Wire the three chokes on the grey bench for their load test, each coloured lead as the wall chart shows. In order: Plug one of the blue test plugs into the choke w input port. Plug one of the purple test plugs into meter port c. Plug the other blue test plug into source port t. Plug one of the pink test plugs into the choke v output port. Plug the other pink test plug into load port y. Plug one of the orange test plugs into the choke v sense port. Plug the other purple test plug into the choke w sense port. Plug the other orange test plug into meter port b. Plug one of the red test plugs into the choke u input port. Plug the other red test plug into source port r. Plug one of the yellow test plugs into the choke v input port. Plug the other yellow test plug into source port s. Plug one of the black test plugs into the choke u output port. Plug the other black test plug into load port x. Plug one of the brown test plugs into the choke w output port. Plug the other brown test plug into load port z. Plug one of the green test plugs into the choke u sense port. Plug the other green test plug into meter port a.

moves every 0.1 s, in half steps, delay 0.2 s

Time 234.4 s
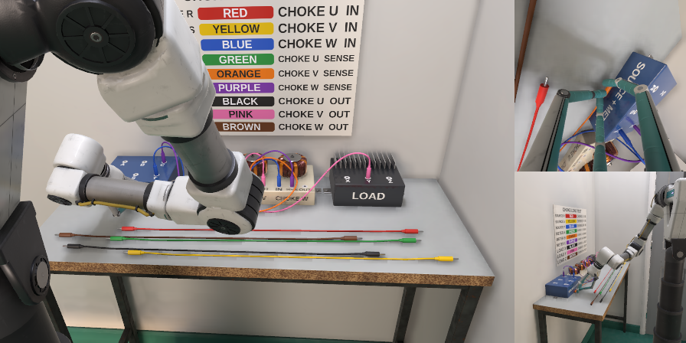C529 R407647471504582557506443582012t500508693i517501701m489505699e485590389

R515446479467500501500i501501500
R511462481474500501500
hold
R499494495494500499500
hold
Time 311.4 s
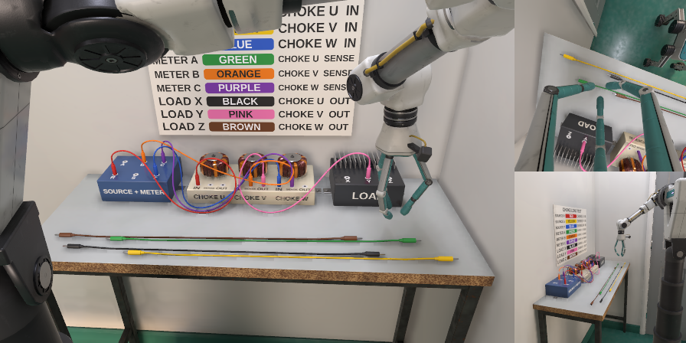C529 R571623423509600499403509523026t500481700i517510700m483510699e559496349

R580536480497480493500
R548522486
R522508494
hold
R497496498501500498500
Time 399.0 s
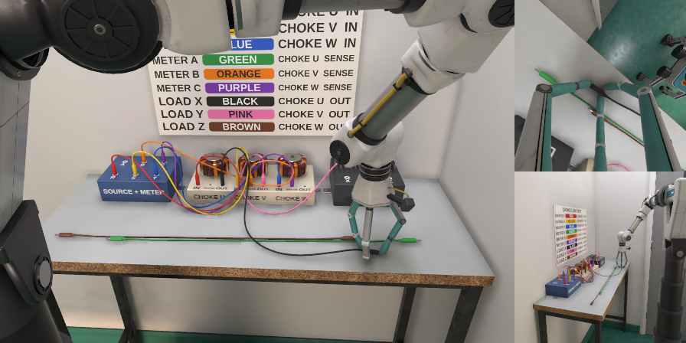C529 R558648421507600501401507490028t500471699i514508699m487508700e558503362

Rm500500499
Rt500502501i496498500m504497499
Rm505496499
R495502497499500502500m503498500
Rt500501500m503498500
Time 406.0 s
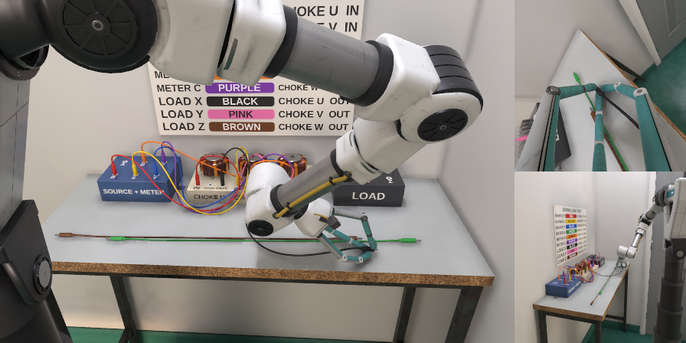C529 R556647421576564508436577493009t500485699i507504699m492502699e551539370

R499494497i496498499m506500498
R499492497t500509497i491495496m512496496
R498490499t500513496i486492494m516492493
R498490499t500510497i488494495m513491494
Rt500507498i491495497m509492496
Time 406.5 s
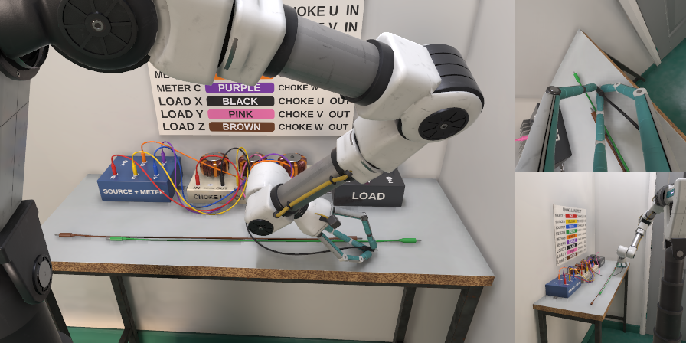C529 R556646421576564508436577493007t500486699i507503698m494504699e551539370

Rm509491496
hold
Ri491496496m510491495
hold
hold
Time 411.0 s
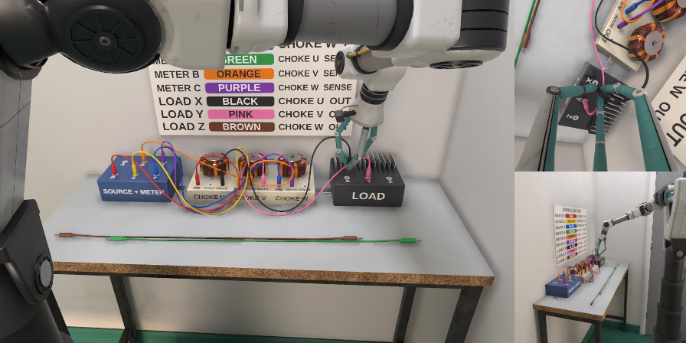C529 R555622478488596527507474596006t500486699i506504699m493504699e556517373

hold
R497500498t500510497i489493495m513493495
R495506497503500499500t500511497i488493495m514492494
R494514499m515492494
R494516499503500499500
R496512500t500511496i487492494
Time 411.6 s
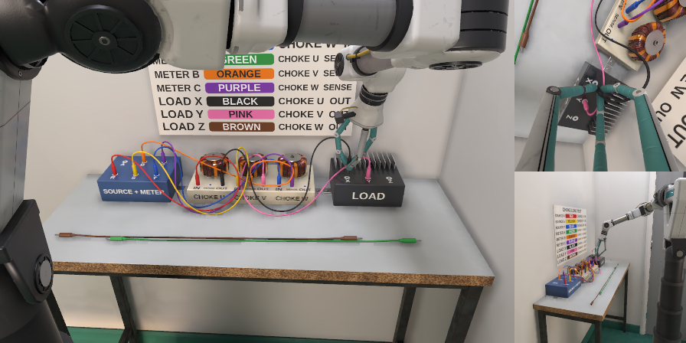C529 R555623478488596527507474596006t500487699i506504699m494504699e555517373

R498508499
R500508500
R498510499
R497510498
hold
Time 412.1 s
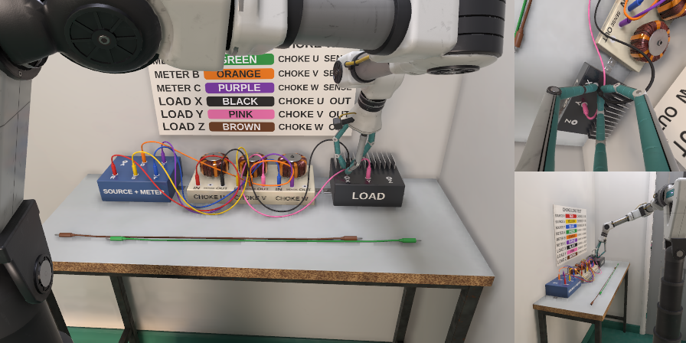C529 R555626479488595528507473596005t500487699i506504699m494505699e555520373

R498502496t500512496i486491494m515490493
Rt500513496i484490493m517489492
Rt500515495i482489492m519487491
Rt500516494i481488491m520487490
R497500498
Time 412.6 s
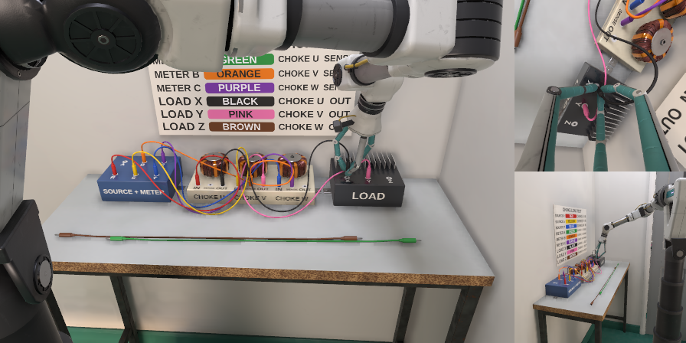C529 R555627479488595528507473596005t500487699i505504699m494505699e555520373

R497502498
R497504498
hold
hold
hold
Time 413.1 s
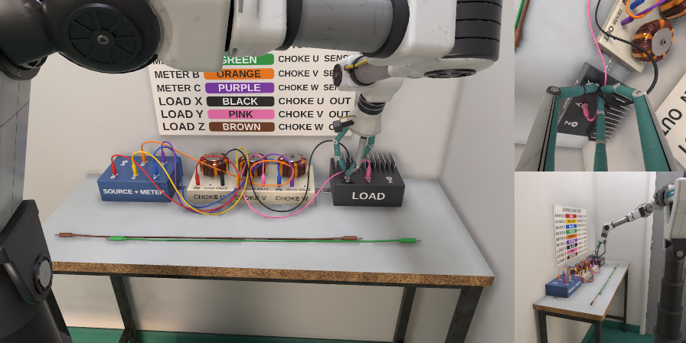C529 R554627479488595528507473596005t500487698i505504699m495505699e555520374

R498504496t500516494i481488490m521486489
R498506496
R496508495i480487490
R496512495m521486489
R496514495
R496516495
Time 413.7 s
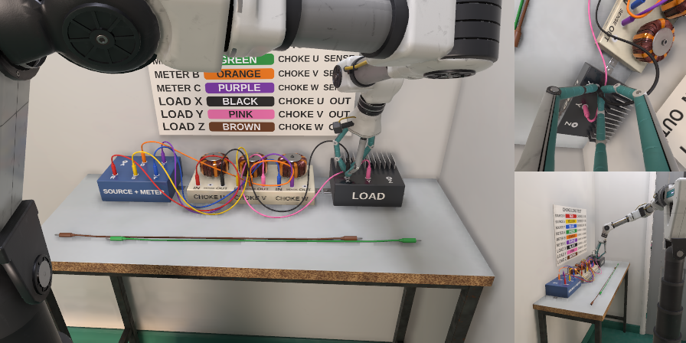C529 R554628478488595528507472596004t500488698i505504698m495505699e555520374

R496516495
R496518495
hold
hold
hold
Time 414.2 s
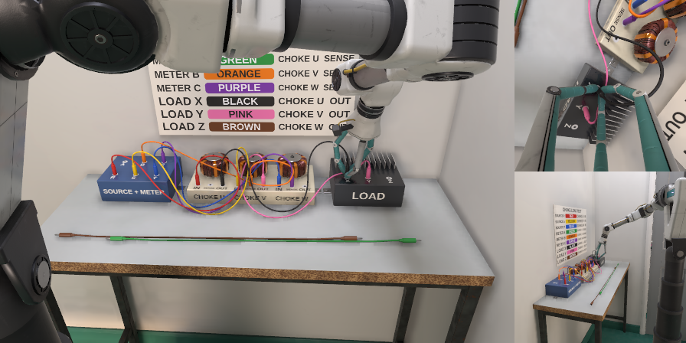C529 R554630478489595529507472596004t500489697i505505698m496506699e555521374

R496508495t500514496i483488492m518486491
R496504495t500507499i493493496m508492496
R496502495t500499501i504500500m496499500
R496500495t500496502i508502501m492501501
Ri509502501m491501500
R497496498498500499500t500497501i506502501m492500501
R498488499493502496500i502501500m494500500
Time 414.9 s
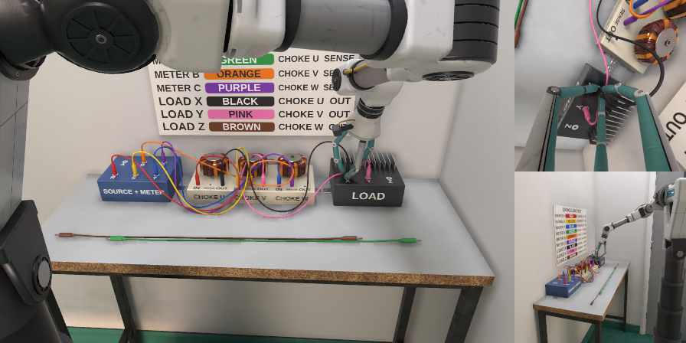C529 R554630478488595528507473596010t500487699i508506699m492508699e555521374

R497480501485502491500i499500500
R497472501479502488500m497499500
R496468502475502487500t500501500
R497468501476504486500m499499501
R497470501478504487500
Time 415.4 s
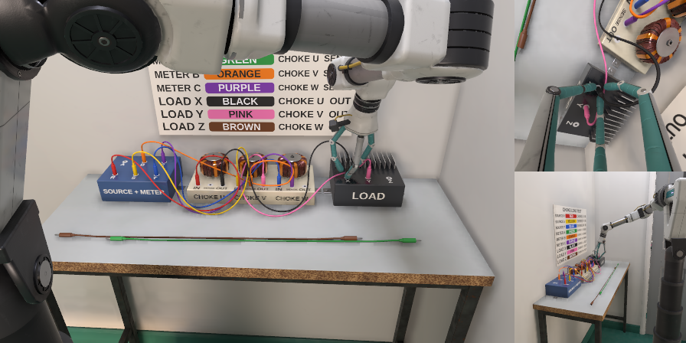C529 R554628478492597521507480598019t500484700i513508699m485508699e553523376

R497478501485502491500m502500500
Rm503500500
hold
hold
hold
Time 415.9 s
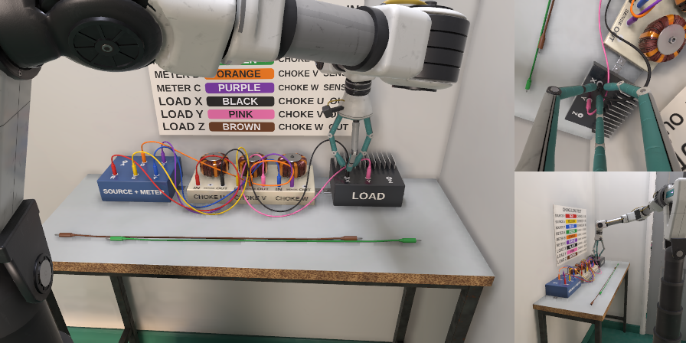C529 R555623478500600507507493599018t500485700i513507699m486507700e550528383

hold
hold
hold
R498494496
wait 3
Rt500508500i493496500m508496500
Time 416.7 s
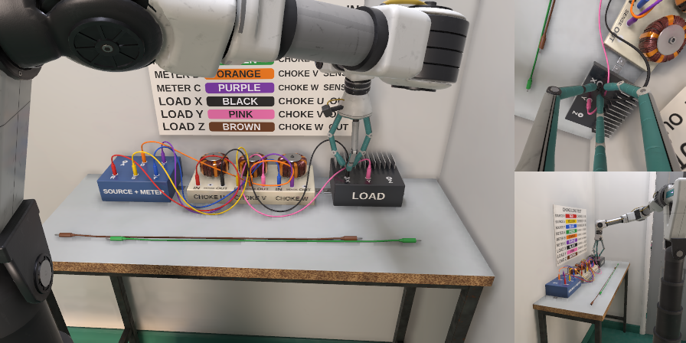C529 R555623478500600507507493600017t500485700i513507699m487507700e550527383

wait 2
Rt500502500i497498500m503498499
Rt500503499i494497499m505497498
Rt500505499i492495498m506496497
Rt500506498i490495497m508495496
Rt500507498i489494496m510495496
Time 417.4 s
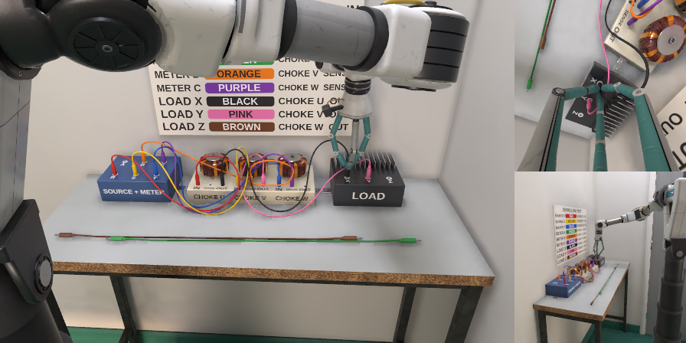C529 R555623478500600507507493600004t500492700i508504700m493504700e550527383

Rt500507497i488494495m511494495
Rt500508497i488493494m513494495
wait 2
R498506496
R496514495
R496520495
R496524495t500501500i498499500m503499500
R496528495t500500501i497498500m504498499
R496530495i495497500m505497499
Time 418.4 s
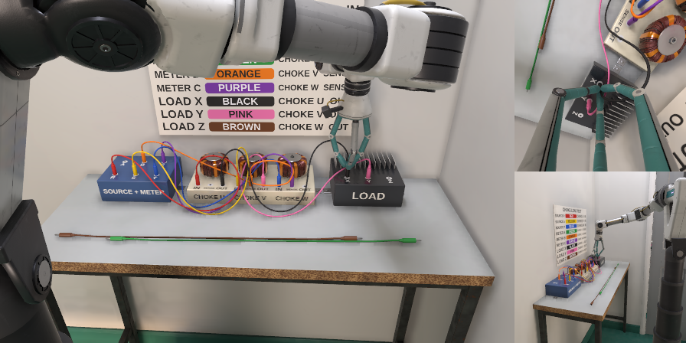C529 R554623478500600507507493599002t500494699i507504699m493504700e550528383

R497524493i493496498m506496498
Rt500501500i491495498m508495498
Rt500501499i490494497m509494497
hold
hold
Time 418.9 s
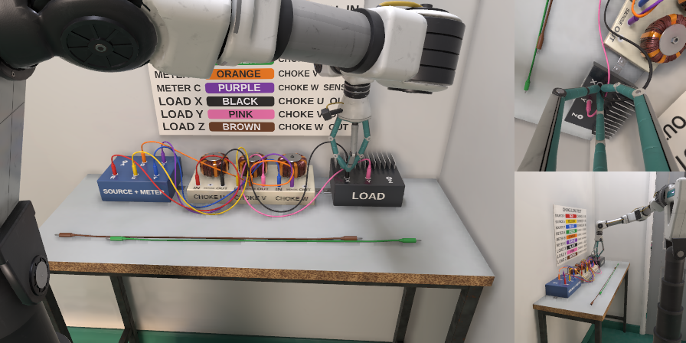C529 R554624478501600508508492599003t500493700i507504700m493504700e550529383

R497516493t500497500i502502499m498502500
R495508492t500490500i508505499m492505500
R497502493t500485501i512508500m488508500
R496492495t500490500i511507500m489507500
R496468495t500498500i504502500m495503500
R494450490500502500500i499499500
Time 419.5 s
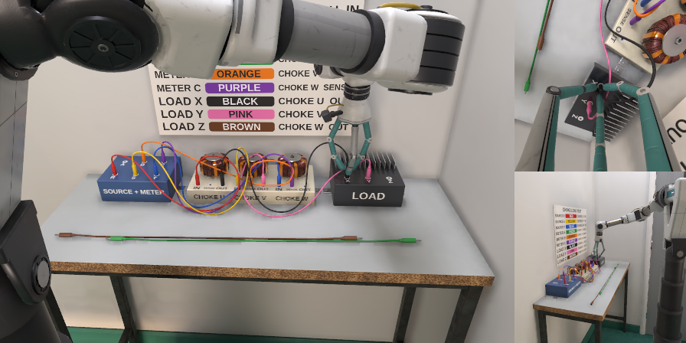C529 R554626477500600507507493600020t500483699i514508699m486508699e550529383

R493434477500508500500m501499500
R485428463498512499500m502498500
R465436449497520501500
R439452445497524501500m502499500
R410474451496528502500
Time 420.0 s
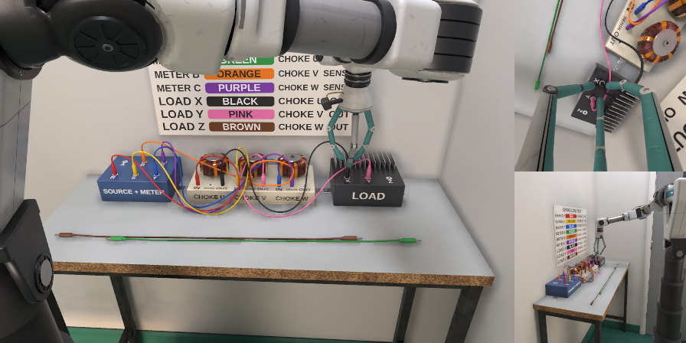C529 R554616475501600506511494599027t500481699i517510699m482511699e553523379

R388490461495530501500
R374500469493532503500
R368504472495532501500
R368504472496532502500e489526522
R366506471496532502500e486530527
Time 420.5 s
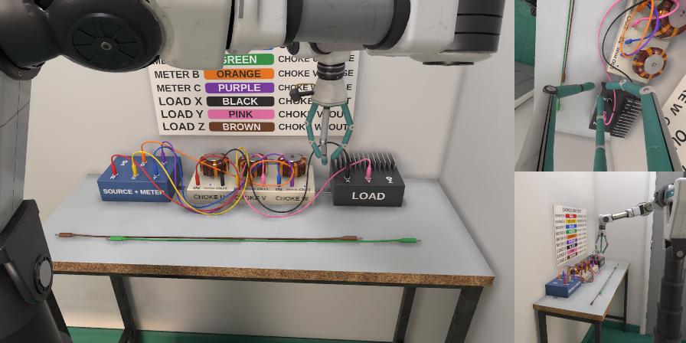C529 R535611465501600503531496595026t500481699i517510699m484509699e555518375

R368506472496532502500
R365506473496530502500
R366506474495530504500
R368504472495532504500
R368506472497532505500
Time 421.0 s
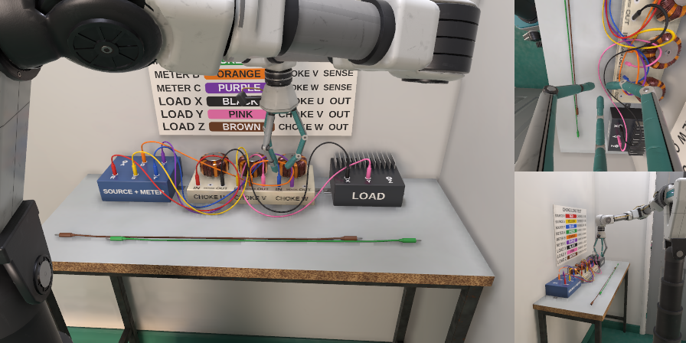C529 R506613459501600500553499585026t500481699i517510699m484509699e551525381

R366506471498532503500
R366506471498532503500
R368504472496532502500
R368504472496530502500
R368506472498530503500e437556547
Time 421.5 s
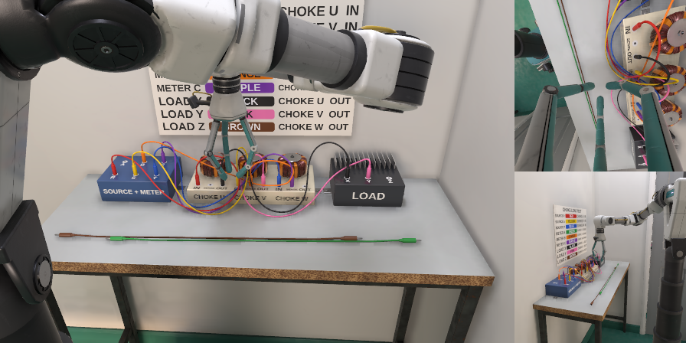C529 R473614453497600498574503568026t500481699i517510699m484509699e540542393

R369506471498532503500
R368506472498532503500
R367506470497532505500
R368506472500530504500
R369506471500530504500
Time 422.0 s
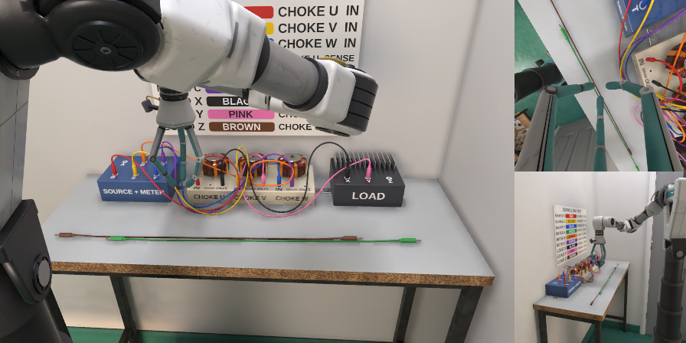C529 R447616448495600497586506550026t500481699i517510699m484509699e527553402

R369506471500532504500
R369510471500532504500e406548525
R371516474500532504500
R373526478500530504500
R376538482500532504500
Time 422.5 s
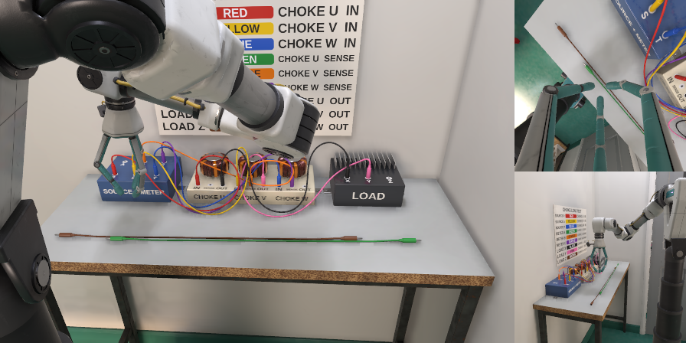C529 R418618443491600497596509528026t500481699i517510699m484509699e506566409

R381548485500530504500
R386554488500530504500e397564466
R401552490501526505500e397570446
R417544490501522505500e409566439
R449526493502514504500e442540456
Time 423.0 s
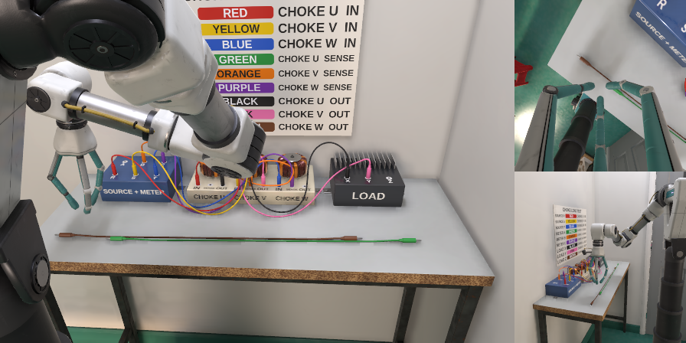C529 R391627440488599499599512505026t500481699i517510699m484509699e483577409

hold
R494502499
hold
hold
R499498497501500498500
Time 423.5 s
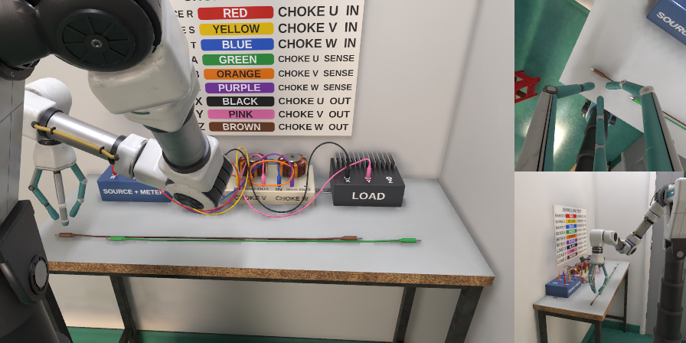C529 R380633439485599500599515495026t500481699i517510699m484509699e470586401

hold
Rt500490500i496498500m503498500
hold
Rt500493500
hold
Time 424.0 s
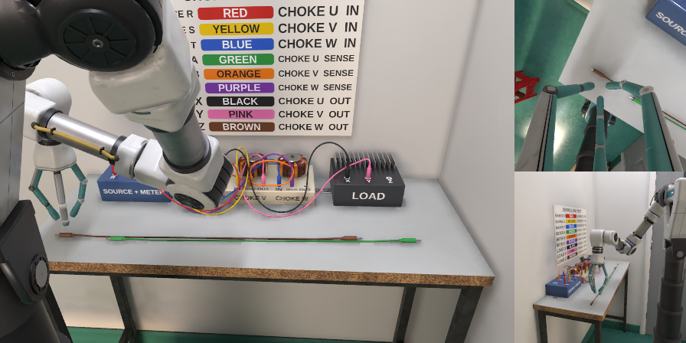C529 R380633439486599501599514495026t500478699i516509699m484509699e470586401

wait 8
R498500499
hold
hold
hold
R487522506500500496500
R475544515499498490500
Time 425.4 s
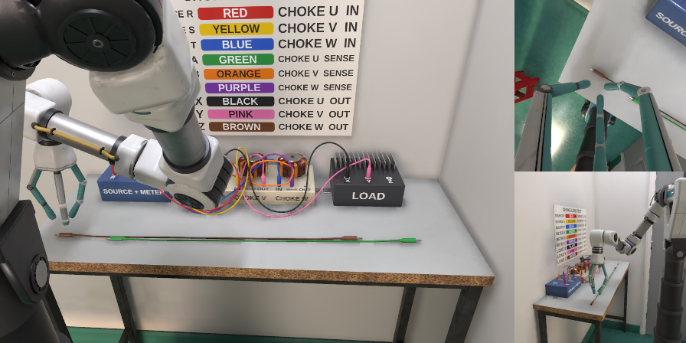C529 R380633439486599501599514495027t500471699i513508699m487508699e470586401

R469564521498498487500
R470566519500498488500
R480554509
R492538502
R498522499
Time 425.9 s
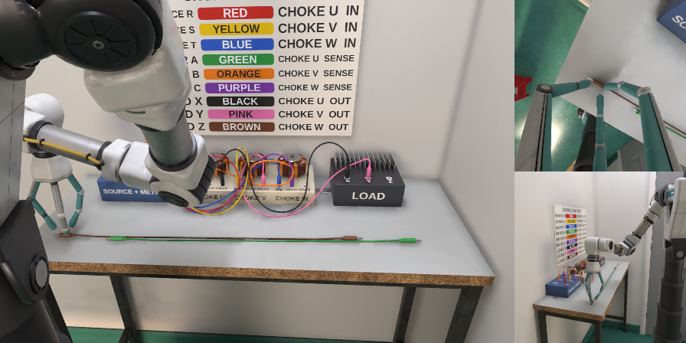C529 R376645443493600500600507496027t500471699i513508699m487508699e461585402

R501514498
hold
hold
R498502499501500498500
hold
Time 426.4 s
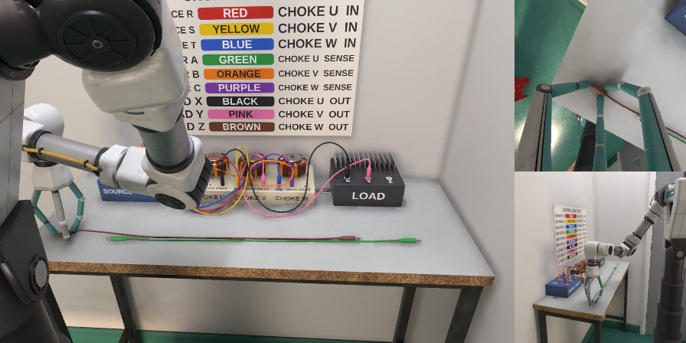C529 R376648443493600500600507496027t500471699i513508699m487508699e462586402

Rt500500501
Ri496498500m504498500
hold
hold
Rt500502499
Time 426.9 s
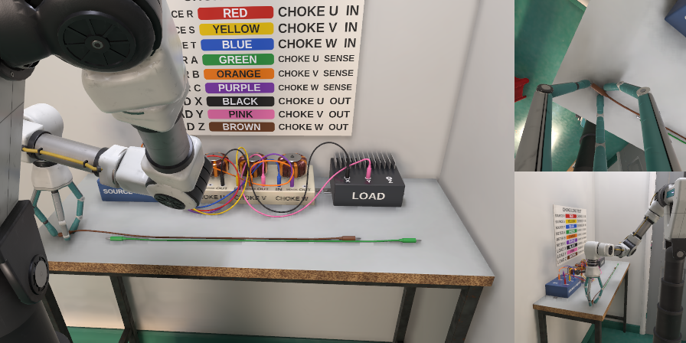C529 R375648443493600501600507496024t500470700i510506699m489506699e461586402

Rt500504498i499499500
Rt500505498i498498501m502499501
hold
R499500497t500501500i497498501m503499501
Rt500498501i497499500
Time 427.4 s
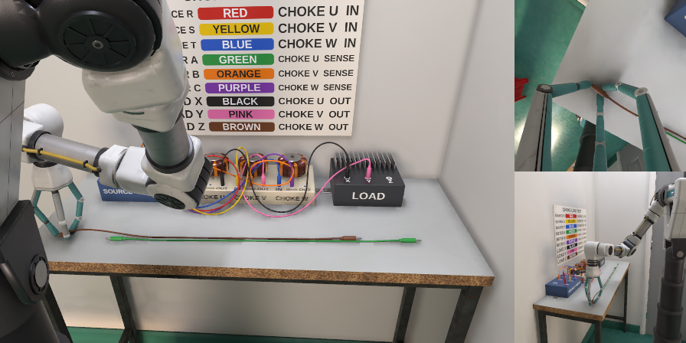C529 R376648443494600501600506496020t500474698i510505700m490505700e461586402

Rt500497501i497500499m503500499
Ri497501497m503501498
hold
Ri501501500m499501500
hold
Rt500499501i502501502m498501501
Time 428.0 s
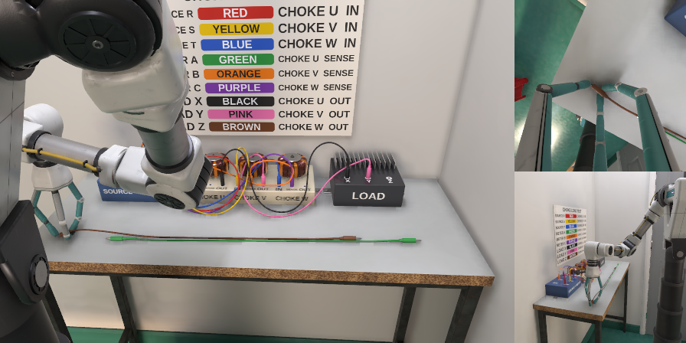C529 R376648443494600500600506496020t500471699i509505699m491505699e461586402

R501498498500500507500i501500502
R504498498500500516500m497502501e527518470
R507498497501500526500m498501501e534530450
R507500497501500529500t500501499i502499500m500501500e533536436
R507500497501500529500i503499499m502499499e531536432
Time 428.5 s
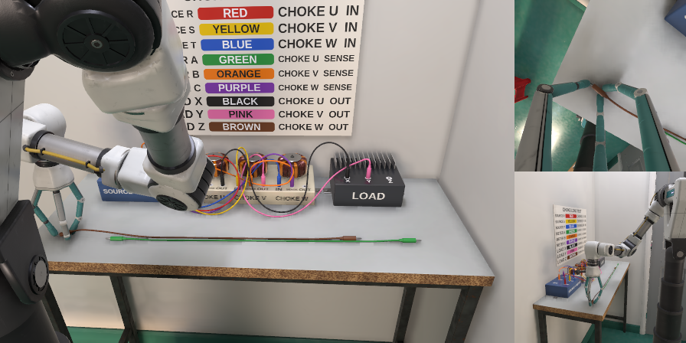C529 R376648443490599500599510496022t500470700i509506700m489506700e463586400

R507500497501500529500m504498499e527534432
R508500498501500529500m504497498
R508498498500500531500i499501499m504497499
R507498500501500529500i497501500m501499500
Ri495501500m499500501
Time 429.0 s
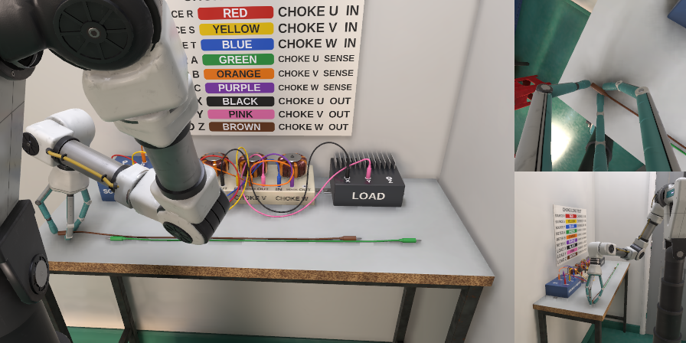C529 R376648443469595501595531496022t500471699i512505699m492505699e470594386

Ri494501500m497502501
Ri493501500m497503501
Rm498503500
Ri497498499m501502499
R501498498500500507500i501497498m503501498
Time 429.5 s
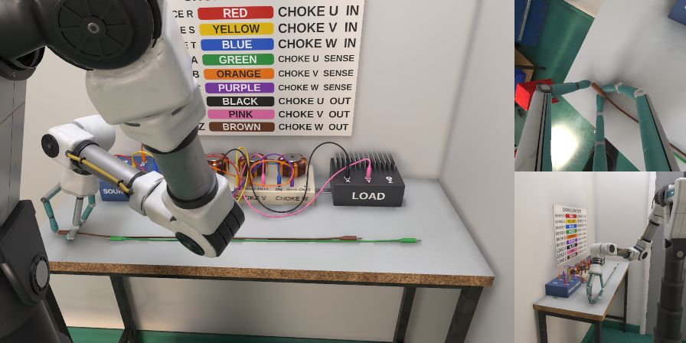C529 R376647443457590501590543497022t500471699i507507700m488506700e475595382

R503498499501500514500i505496498m506500498
R505498499501500522500i507498499m506498499
R507500497502500527500i503501501m501498501
R505500499501500529500i500503501m498498501
R504500498i498502501
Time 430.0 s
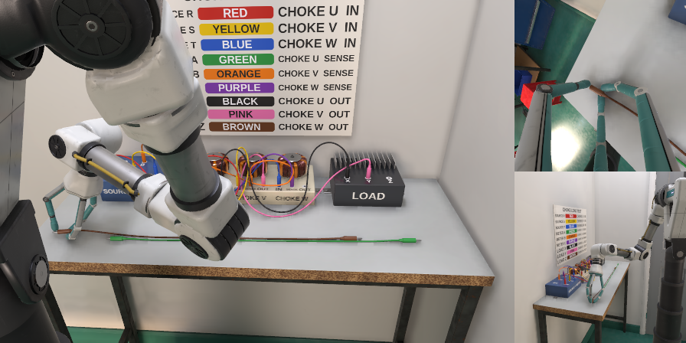C529 R376647443449586502586551497020t500471699i511503698m493507698e479596378

R501498498501500510500
hold
hold
hold
R499498497500500504500
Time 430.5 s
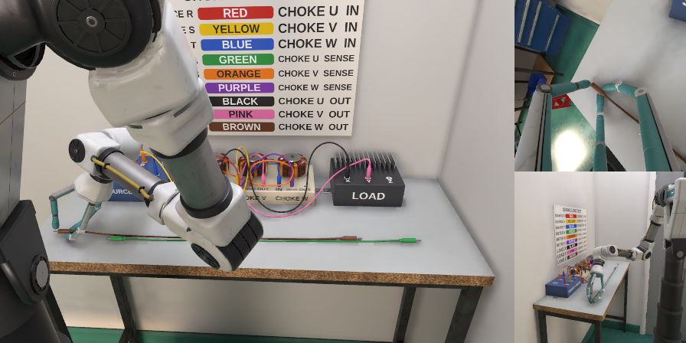C529 R377647443440580502580560497021t500471699i510505699m491505699e483596375

R501500498501500510500
R504500498500500519500
R505500499502500524500
R507502497500500528500
R505502499500500528500
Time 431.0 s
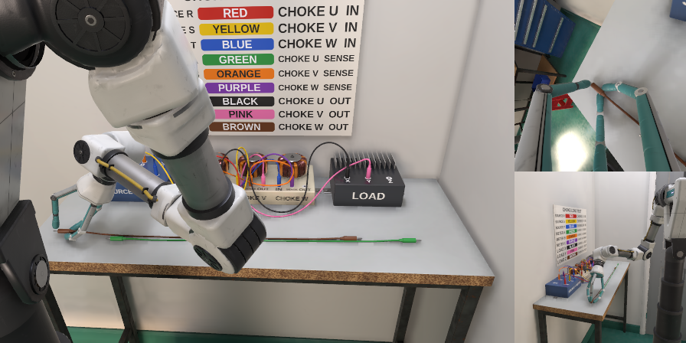C529 R377647443434575502575566497021t500471699i510505699m491505699e486596372

R504500498500500519500
hold
hold
hold
Rt500512500i498499500m502499500
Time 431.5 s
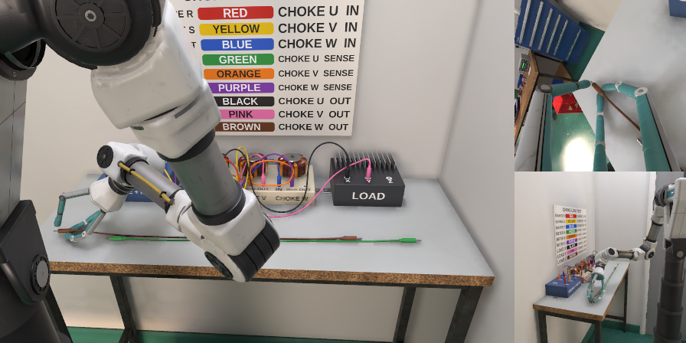C529 R377646443424565503565576498021t500471699i510505699m491505699e489596369

Rt500511501
Rt500512500
Rt500506500i498499500m502499500
Ri496499500m503499500
Rt500505500i495498500m504498499
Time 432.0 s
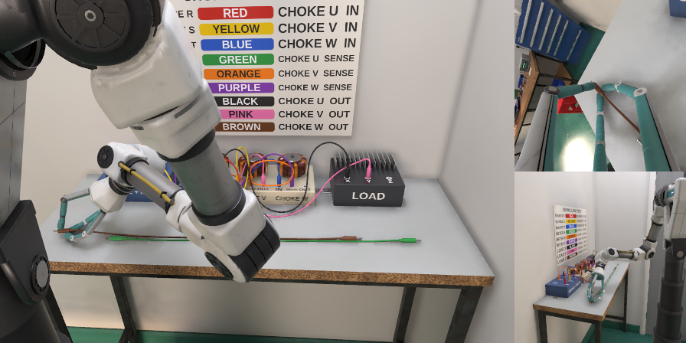C529 R377646443424565503565576498012t500483700i509505700m491505700e489596369

Rt500506499i494498498m505498498
Rt500506499i494497497m506497497
Rt500506498i494496496m507496496
Ri494495496m507495496
hold
